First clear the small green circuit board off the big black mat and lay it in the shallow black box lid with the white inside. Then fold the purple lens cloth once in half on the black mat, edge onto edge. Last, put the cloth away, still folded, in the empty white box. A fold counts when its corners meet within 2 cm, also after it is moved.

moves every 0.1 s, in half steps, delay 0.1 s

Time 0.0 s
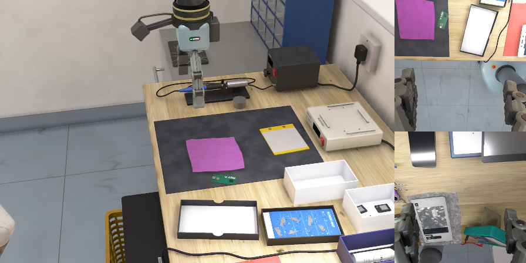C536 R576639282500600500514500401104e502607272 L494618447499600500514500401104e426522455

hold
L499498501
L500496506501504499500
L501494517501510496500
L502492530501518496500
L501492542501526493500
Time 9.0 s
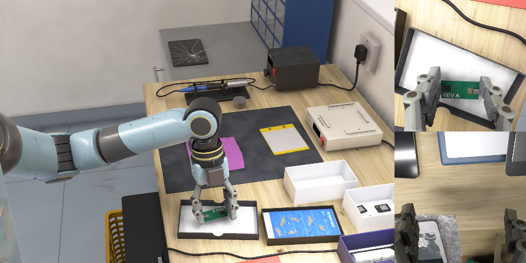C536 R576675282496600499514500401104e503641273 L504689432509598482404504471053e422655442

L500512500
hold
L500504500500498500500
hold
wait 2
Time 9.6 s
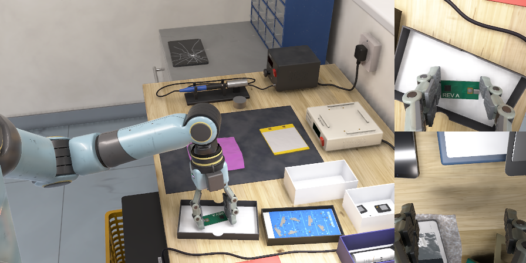C536 R576675282497600499514500401104e503641272 L504690432510598482404504471053e422655442

L500504500500500500510
L500504500500500500508
hold
hold
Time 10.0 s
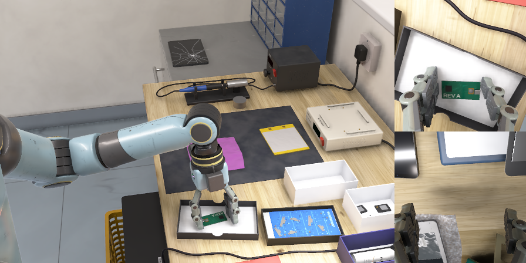C536 R576675282496600499514500401104e503641272 L504690432510598482404504471060e422656442

L500494500
L500478500
L499458504500496500497
L498446514499492501500
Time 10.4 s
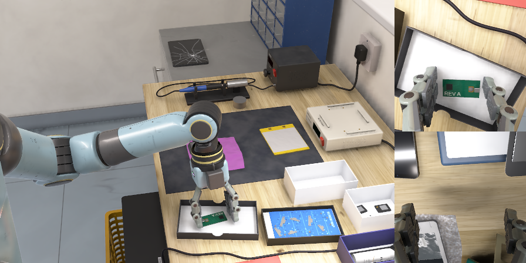C536 R576675282496600499514500401104e503641273 L504686432510598482405504470058e422654443

L497454530500482503500
L497476544502470504500
L495494553503462506495
L492502555502460507500
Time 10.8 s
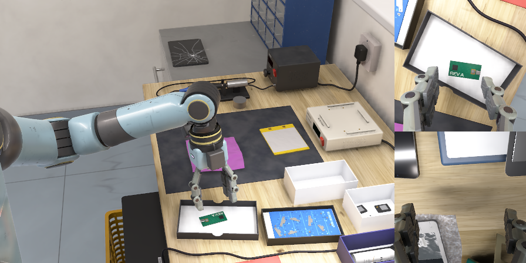C536 R576675282496600499514500401104e503641272 L503680442510598486413501450053e421647450

L492502558503460506497
L492502558503460506500
L492500558503460506497
L493500557503462506500
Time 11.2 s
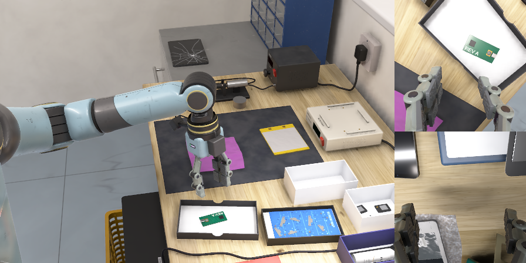C536 R576675282496600499514500401104e503641272 L502681452509599489428499431047e419641454

L492502558503460506496
L492502558503460506500
L492502558503460506497
L493500557503462506500
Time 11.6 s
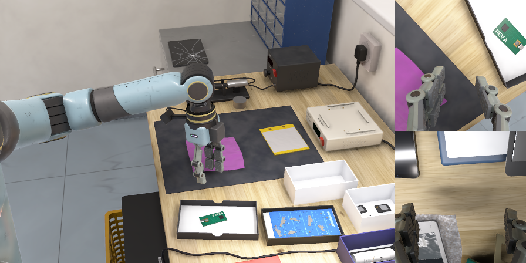C536 R576675282496600499514500401104e503641272 L500681465507600493453498412040e418637456

L493500557503460506497
L493502557504460507500
L492502555504460507497
L492502555503462506500
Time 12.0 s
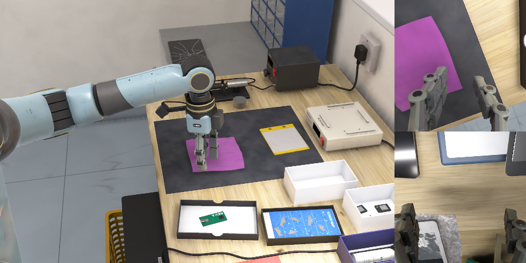C536 R576675282496600499514500401104e503641272 L499681476504600497479498402034e421636457

L492502555503460506496
L493502557503460506500
L494502550504464504500
L494500541504472504500
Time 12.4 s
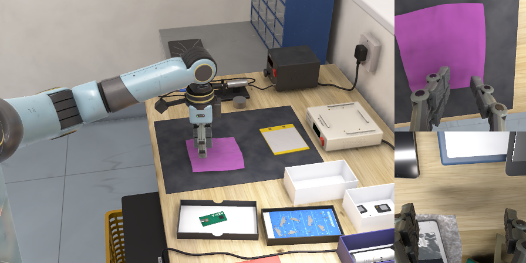C536 R576675282496600499514500401104e503641272 L498682487501600499506499400029e424635457

L495500526503482503500
L498500511
L500500503501498501500
hold
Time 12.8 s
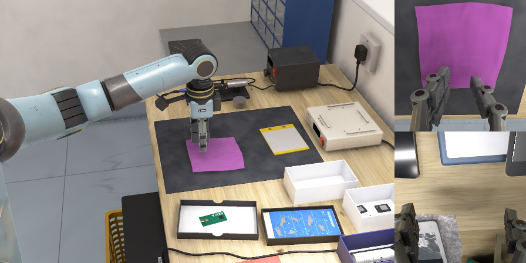C536 R576675282496600499514500401104e503641273 L498682490500600500511500401029e426635456

hold
L507504504
L517510508500498500500
L533520512500496500500
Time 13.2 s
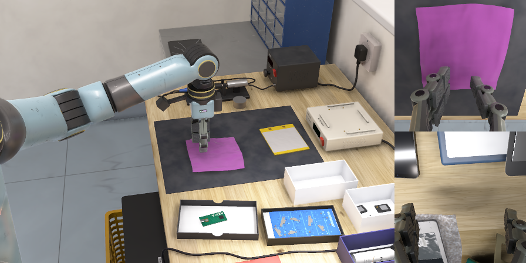C536 R576675282497600499514500401104e503641273 L499683491500600500512500401030e429637455

L541528514500494500500
L534530510
L521526506
L509522503503500500500
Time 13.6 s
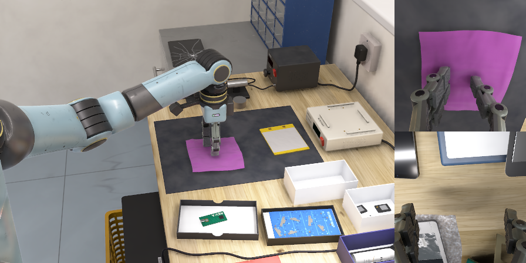C536 R576675282496600499514499401104e503641273 L506689493500600499515499401029e439640451

L501516501503500500489
L500510500
L500510503500500500490
L499510504500500500490
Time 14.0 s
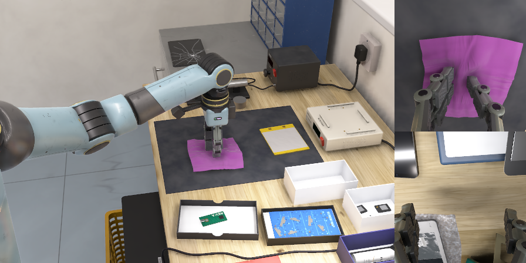C536 R576675282497600499514500401104e503641272 L506690493500600500515500401016e440640450

L499510501500500500491
L497510500500500500494
L499510501500500500495
hold
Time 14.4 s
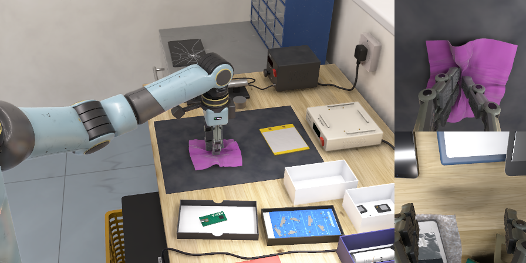C536 R576675282496600499514500401104e503641273 L506690494501600500515500401003e440640450

hold
L497494500
L499478499
L500456497
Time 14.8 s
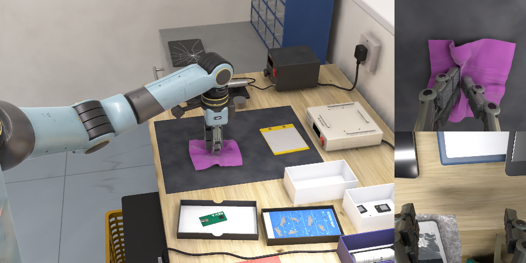C536 R576675282496600499514499401104e503641273 L506688494500600500515500401002e439640451

L503442491
L506450476
L510470457
L517496441
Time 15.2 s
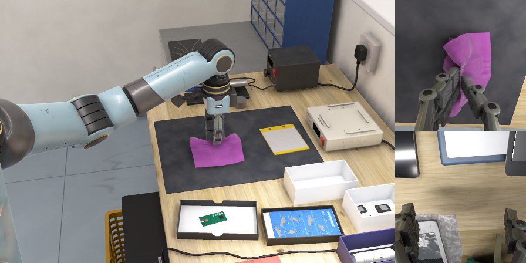C536 R576675282496600499514500401104e503641272 L507679489500600500515500401002e438638452

L521512437
L524522440
L524526443
L522528444
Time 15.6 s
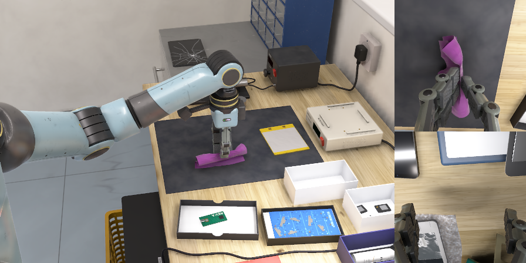C536 R576675282496600499514499401104e503641273 L512684476500600500515500401002e440644447

L520526450
L517522458
L513516468
L508508480
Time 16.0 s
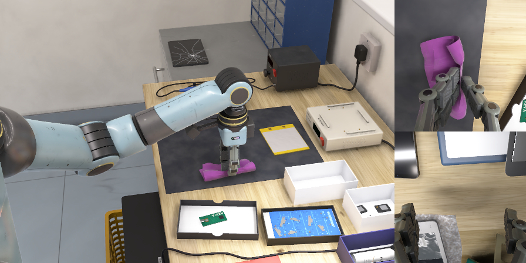C536 R576675282496600499514500401104e503641273 L516688468500600500515500401002e443649442

hold
hold
hold
L500498500500500500515
L500496500500500500527
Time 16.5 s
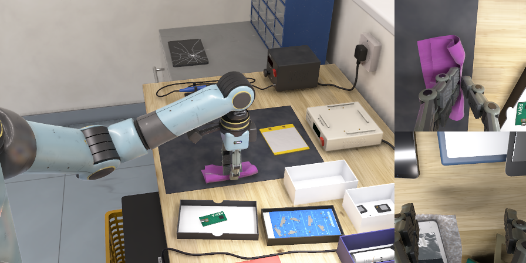C536 R576675282496600499514500401104e503641273 L516688467500600500515500401004e443649441

L497482500
L494470503500500500537
L482466510
L467472518500500500522
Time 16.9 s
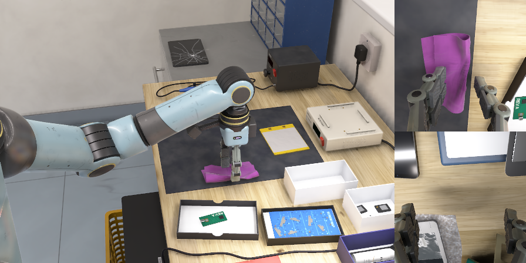C536 R576675282496600499514500401104e503641272 L515683468500600500515500401050e442648443

L461478521
L465484519
L481492512
hold
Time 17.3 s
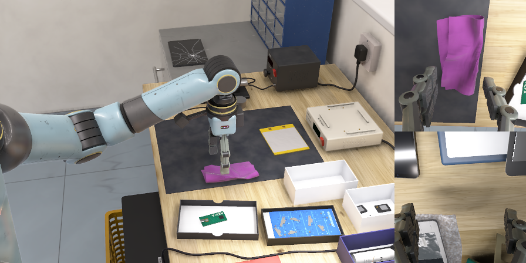C536 R576675282496600499514500401104e503641272 L508680472500600500514500401062e435644449

hold
L499498499500498500500
hold
hold
hold
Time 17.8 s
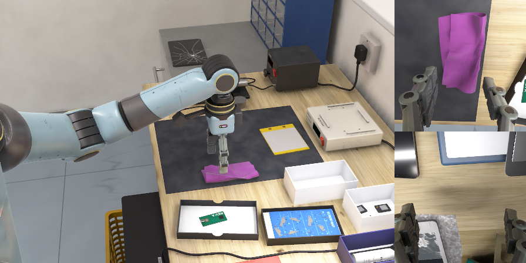C536 R576675282496600499514500401104e503641273 L508680472500600500515500401062e435644449

L511502502500500500488
L526506505500500500470
L538510506
L543512507500502500466
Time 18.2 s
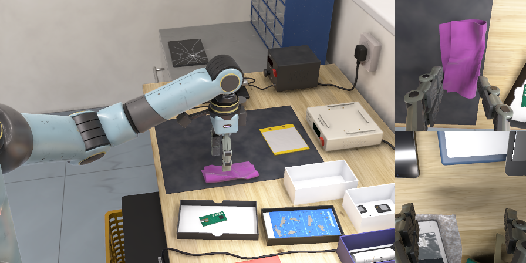C536 R576675282497600499514499401104e503641272 L512681473500600500515500401035e440645446

L545512507
L544512506500500500488
L537518505
L526524505503500500500
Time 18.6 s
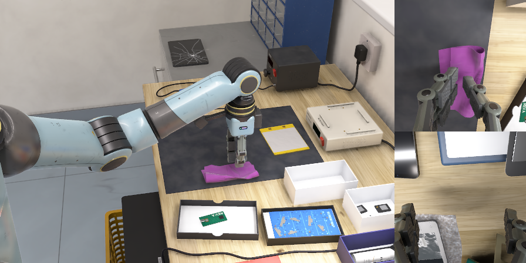C536 R576675282497600499514499401104e503641273 L521684474500600499515499401007e451645441

L511532502
L503532503
L496520507501494499500
L492506514500486500500
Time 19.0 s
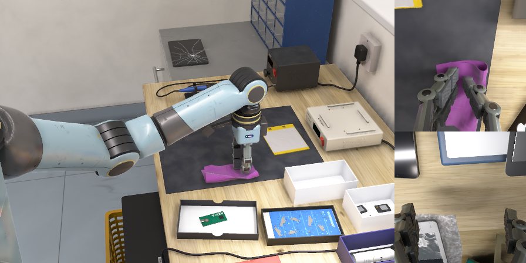C536 R576675282497600499514500401104e503641273 L522690475500600500516500401007e452646439

L489504520500482500500
L488500522500484500513
L490482513500490500500
L492464503500496500530
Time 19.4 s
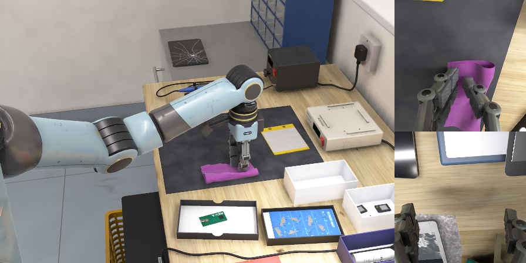C536 R576675282496600499514500401104e503641272 L521689478500600500526500403016e451644441

L483456492500504500500
L467464485500508500523
L455478477500512500500
L451484476500512500519
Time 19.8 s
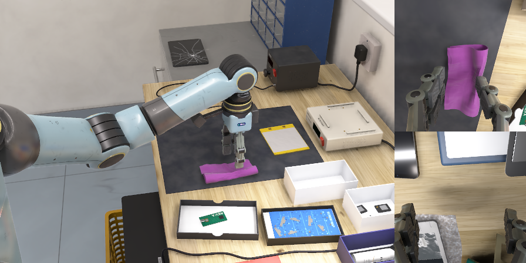C536 R576675282496600499514500401104e503641272 L515682476500600501522501402052e444644445

L455490477500512500500
L465490481497510500500
L478494488
hold
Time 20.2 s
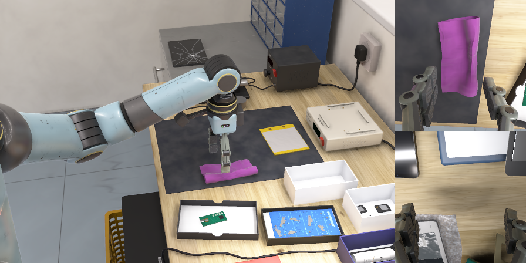C536 R576675282496600499514500401104e503641272 L508680472500600500515500401062e435644449

hold
L500500500
hold
L506502497500500500485
L515506492500498500500
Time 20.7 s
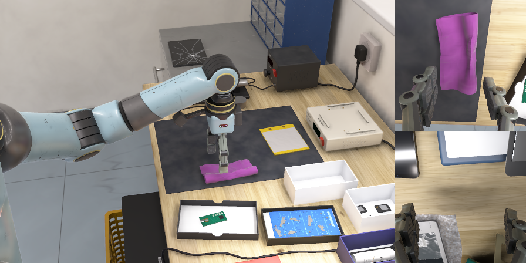C536 R576675282496600499514500401104e503641273 L508680472500600500515500401062e435644449

L526512484500496500461
L536518479501494501500
L532524481501494501479
L519534488
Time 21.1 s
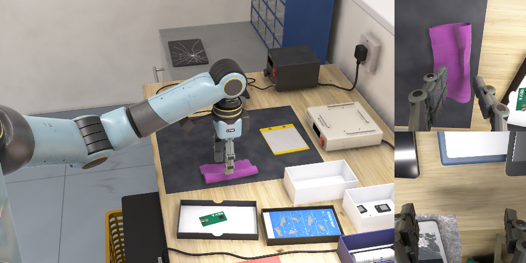C536 R576675282496600499514500401104e503641272 L515684468499600500519500402022e443648443

L507534496
L500528500
L499516501500500497492
L497508506
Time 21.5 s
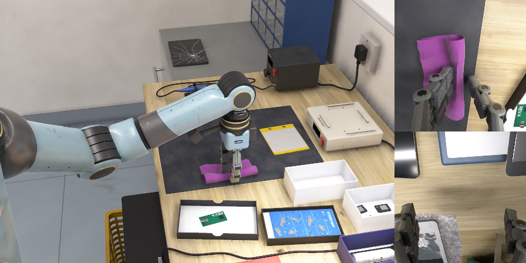C536 R576675282496600499514500401104e503641273 L516690468500600500519500402016e443650441

L497500509500500500492
L497500509
L497500509
L497500509500500500495
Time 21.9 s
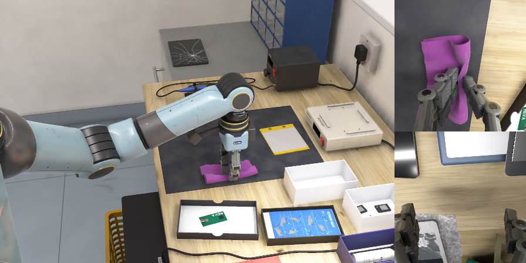C536 R576675282496600499514500401104e503641272 L515690470500600500519500402007e443649442

L497500509
hold
hold
hold
